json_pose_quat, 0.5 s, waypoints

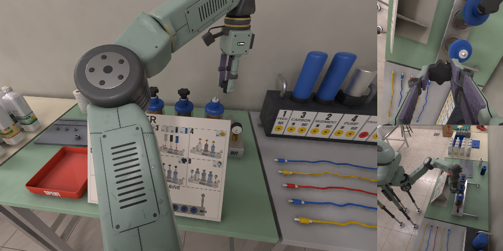R 741 -127 323, 1 0 -100, 99 15 1, 37. Base. Camera 243 -1 544, 79 -1 -61, -1 -100 0
{"arm": {"position": [0.741, -0.127, 0.323], "rotation": [0.004, 0.651, 0.759, 0.004], "gripper": 0.037}, "base": [0.000, 0.000, 0.000]}

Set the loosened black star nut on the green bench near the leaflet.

{"arm": {"position": [0.626, -0.165, 0.290], "rotation": [0.001, 0.921, 0.389, 0.000], "gripper": 0.029}}
